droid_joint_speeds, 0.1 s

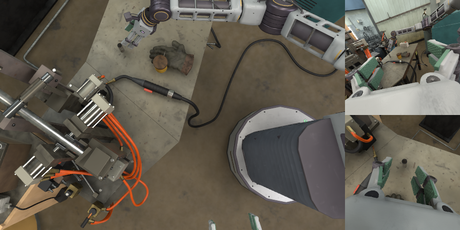R joints 39 56 -22 63 62 -59 12, 725 -647 139, 60 -3 -80, -33 -92 -22, 60. L joints 24 34 -16 110 117 -70 120, 511 67 342, -4 -100 -7, -100 5 -4, 112. Torso joints 213. Camera 639 -174 1082, -2 -13 -99, -98 20 0

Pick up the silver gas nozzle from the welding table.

[0.25, -0.20, -0.24, -0.28, -0.40, 0.24, -0.36, 0.46, 0.00, 0.00, 0.00, 0.00, 0.00, 0.00, 0.00, 0.00, 0.000]
